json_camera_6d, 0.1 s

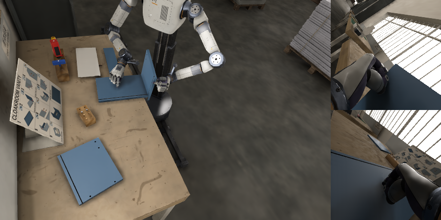R -332 -168 1395, -25 86 44, -18 40 -90, 0, tips 21 44 80, 17 50 125, 6 44 75, -10 41 66, -23 39 60. L -68 -169 1242, -85 5 -52, -43 -64 64, 0, tips 21 -44 80, 17 -51 125, 6 -44 75, -10 -40 66, -22 -39 60. Base. Camera 1888, 16 -63 -76
{"right": {"position": [-0.332, -0.168, 1.395], "rotation": [0.952, 0.301, -0.056, -0.180, 0.403, -0.897], "gripper": 0.000, "thumb": [0.021, 0.044, 0.080], "index": [0.017, 0.050, 0.125], "middle": [0.006, 0.044, 0.075], "ring": [-0.010, 0.041, 0.066], "little": [-0.023, 0.039, 0.060]}, "left": {"position": [-0.068, -0.169, 1.242], "rotation": [0.296, -0.767, -0.569, -0.427, -0.639, 0.640], "gripper": 0.000, "thumb": [0.021, -0.044, 0.080], "index": [0.017, -0.051, 0.125], "middle": [0.006, -0.044, 0.075], "ring": [-0.010, -0.040, 0.066], "little": [-0.022, -0.039, 0.060]}, "base": [0.000, 0.000, 0.000]}

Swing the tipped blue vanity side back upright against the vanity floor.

{"right": {"position": [-0.340, -0.155, 1.410], "rotation": [0.948, 0.314, -0.051, -0.190, 0.429, -0.883], "gripper": 0.000, "thumb": [0.022, 0.045, 0.081], "index": [0.015, 0.061, 0.127], "middle": [0.006, 0.043, 0.075], "ring": [-0.010, 0.040, 0.067], "little": [-0.023, 0.039, 0.060]}, "left": {"position": [-0.073, -0.195, 1.238], "rotation": [0.263, -0.803, -0.534, -0.415, -0.594, 0.689], "gripper": 0.000, "thumb": [0.021, -0.044, 0.080], "index": [0.018, -0.044, 0.122], "middle": [0.006, -0.043, 0.075], "ring": [-0.010, -0.040, 0.066], "little": [-0.022, -0.039, 0.059]}, "base": [0.000, 0.000, 0.000]}
